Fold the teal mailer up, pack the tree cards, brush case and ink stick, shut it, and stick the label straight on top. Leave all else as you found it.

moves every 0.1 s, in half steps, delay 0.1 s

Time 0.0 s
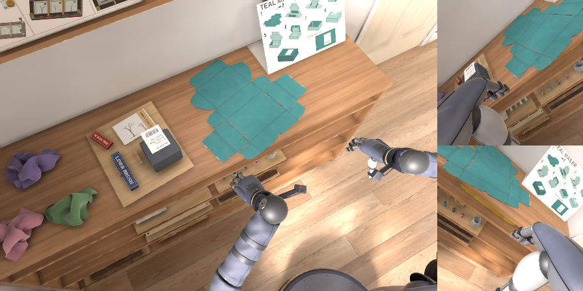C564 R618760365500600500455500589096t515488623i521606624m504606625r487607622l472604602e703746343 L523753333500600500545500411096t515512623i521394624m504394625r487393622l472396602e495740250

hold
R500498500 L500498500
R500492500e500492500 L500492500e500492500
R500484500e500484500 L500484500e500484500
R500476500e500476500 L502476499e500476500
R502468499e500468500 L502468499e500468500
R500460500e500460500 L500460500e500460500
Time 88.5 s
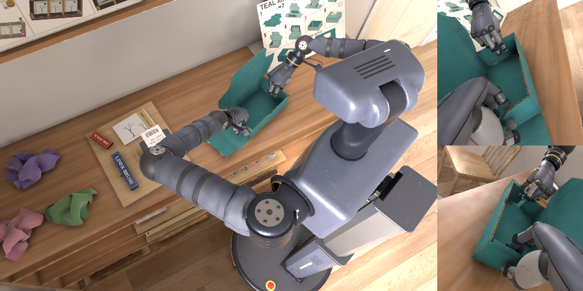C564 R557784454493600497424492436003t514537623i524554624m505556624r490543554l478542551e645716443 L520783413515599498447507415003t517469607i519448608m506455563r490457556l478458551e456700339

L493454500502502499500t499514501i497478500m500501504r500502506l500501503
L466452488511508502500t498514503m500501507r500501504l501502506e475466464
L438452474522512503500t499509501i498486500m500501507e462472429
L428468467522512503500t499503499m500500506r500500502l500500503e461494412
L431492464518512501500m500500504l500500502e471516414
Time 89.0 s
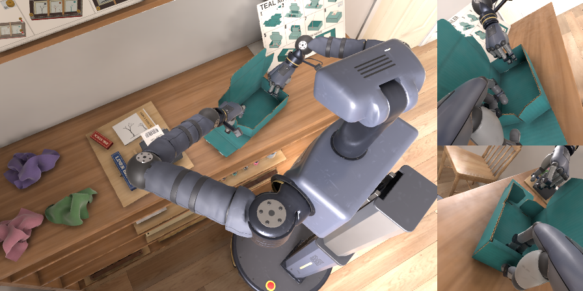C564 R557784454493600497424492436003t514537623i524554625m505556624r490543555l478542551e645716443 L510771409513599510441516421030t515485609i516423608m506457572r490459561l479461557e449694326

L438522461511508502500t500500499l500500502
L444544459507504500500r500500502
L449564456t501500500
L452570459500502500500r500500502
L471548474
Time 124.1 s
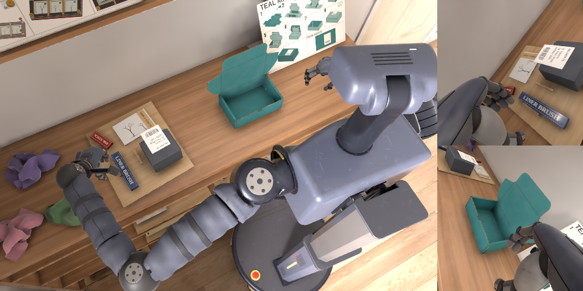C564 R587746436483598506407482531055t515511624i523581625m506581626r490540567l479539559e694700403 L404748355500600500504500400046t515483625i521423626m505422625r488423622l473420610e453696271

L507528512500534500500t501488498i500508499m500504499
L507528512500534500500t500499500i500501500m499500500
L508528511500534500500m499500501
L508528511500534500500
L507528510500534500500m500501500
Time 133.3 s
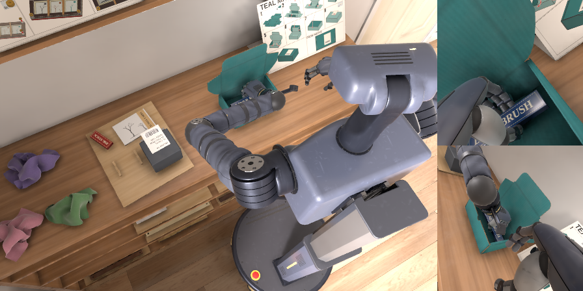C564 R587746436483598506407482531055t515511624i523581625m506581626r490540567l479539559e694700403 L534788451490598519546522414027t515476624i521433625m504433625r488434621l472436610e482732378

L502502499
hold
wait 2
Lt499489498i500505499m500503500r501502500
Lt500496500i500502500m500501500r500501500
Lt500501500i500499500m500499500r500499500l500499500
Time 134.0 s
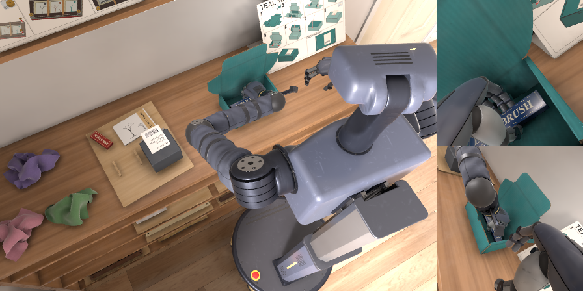C564 R587746436483598506407482531055t515511624i523581625m506581626r490540567l479539559e694700403 L534788451490598520546522414028t515476624i521433625m504433626r488433622l472436610e482733378

Lt500502500i500498500m500498500r500498500l500498500
Lt500503500i500497500m500497500r500497500l500496500
Lt500503500i500496500m500496500r500496500l500496500
Lt500503500l500497500
Lt500504500
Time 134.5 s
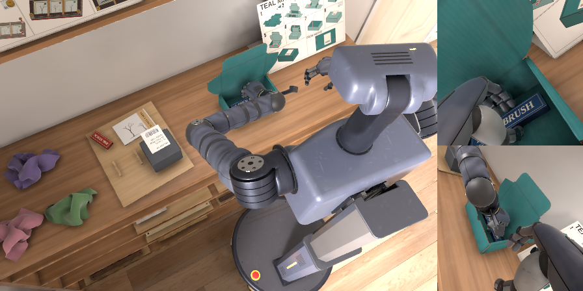C564 R587746436483598506407482531055t515511624i523581625m506581626r490540567l479539559e694700403 L534788451490598520546522414036t515479624i521428625m504428625r488429622l472431610e482732378

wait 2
Lt500503500
hold
L500498500
L500484500
L498468501t500501500r500499500l500499500
L498448501t500498500i500499500m500499500r500498500l500493500
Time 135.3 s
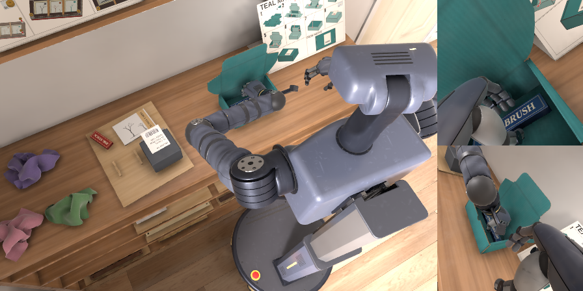C564 R587746436483598506407482531055t515511624i523581625m506581626r490540567l479539559e694700403 L534785451490598520546522414040t515482624i521428625m504428625r488428622l472431610e481731378

L500434500e487472512
L500426500e486466515
L500426500e489466516
L499450498
hold
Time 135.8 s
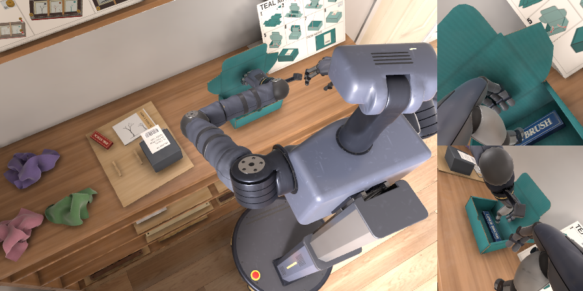C564 R587746436483598506407482531055t515511624i523581625m506581626r490540567l479539559e694700403 L534768451490597520546522414039t515480624i521427625m504427625r488427622l472424610e479724381

L500498500
hold
L498500497t500503500i500496500m500496500r500496500l500497500
L470498473500498500500t500511500i500488500m500488500r500488500l500488500
L438494444499492498500t500519500i500480500m500483500r500482500l500481497
L420492430498490497500t500525500i500476500m500480501r500480500l500479494e430494443
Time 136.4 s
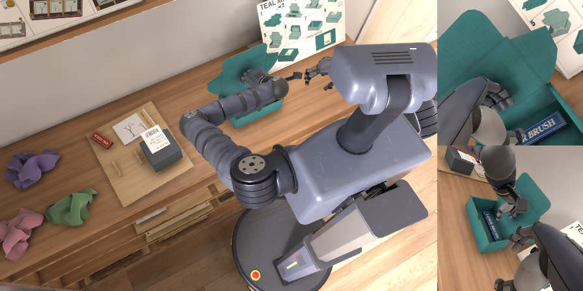C564 R587746436483598506407482531055t515511624i523581625m506581626r490540567l479539559e694700403 L529767447489598519547522415052t515486624i521419626m504420626r488419622l472416610e472724377

L417492430495490496500t500522498i500478498m500478499r500479499l500484493e429488438
L418492434495490496500t500514498m500483499r500486499l500490495e431486434
L419494436496490498500r500491499l500495497e434484429
L416494441496490498500r500496500e438480424
L412494446496490498500t500501500e443474420
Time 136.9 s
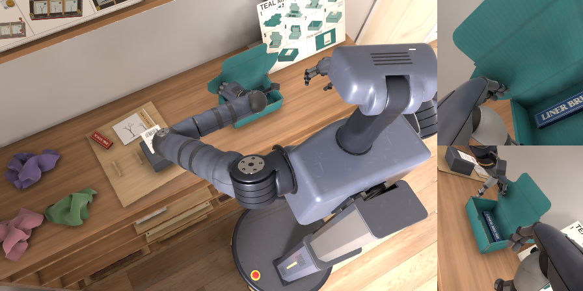C564 R587746436483598505407482531055t515511624i523581625m506581626r490540567l479539559e694700403 L507765429491598515556518419096t515512623i521394624m504394625r488394621l472396603e454720358

L410496453498490497500r500499500e447470417
L407496460498490497500e452466416
L405498464495490496500e460466417
L403498471496490498500e466460421
L399498476496490498500
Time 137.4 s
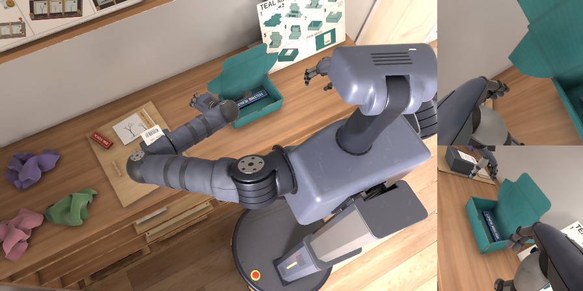C564 R587746436483598506407482531055t515511624i523581625m506581626r490540567l479539559e694700403 L482764417493599511564514424096t515513623i521394624m504393625r487393621l472396603e442711336

L397500480498490497500
L395500484498490497500
L393500488498490497500
L393500488496490498500
L393500488496490498500
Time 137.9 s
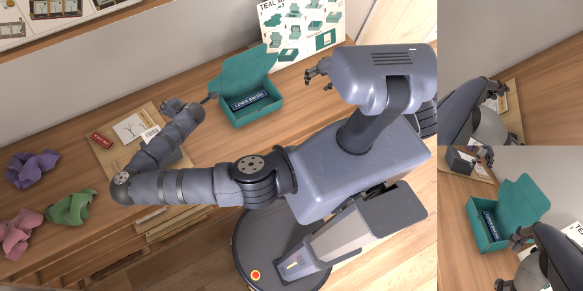C564 R587746436483598506407482531055t515511624i523581625m506581626r490540567l479539559e694700403 L454764413494600508571510430096t515513623i521394624m504393625r487393621l472396603e438702319

L395500487499490498500
L395500487499490498500e498476474
L395502487498490497500
L393500488498490497500
L393500488496490498500
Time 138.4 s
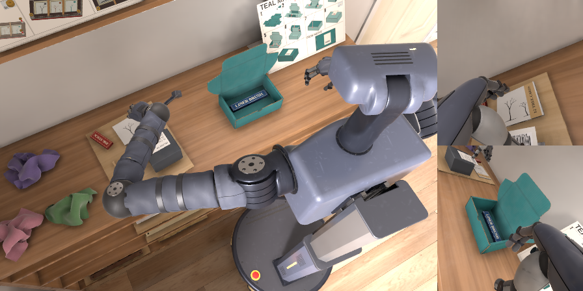C564 R587746436483598506407482531055t515511624i523581625m506581626r490540567l479539559e694700403 L426765409497600505577505436096t515513623i521394624m504393625r487393621l472396603e438697313

L393500488497490500500
L395500487499490498500
L395502487499490498500
L398502487497492500500
L403506488496492498500
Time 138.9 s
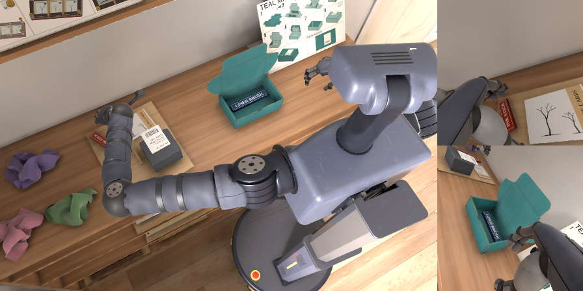C564 R587746436483598506407482531055t515511624i523581625m506581626r490540567l479539559e694700403 L397765406499600502582502443096t515513623i521394624m504393625r487393621l472396603e437698315

L418516491499492498500e500506533
L438528494500494500500
L462542496498496501500
L483554498
L496538498
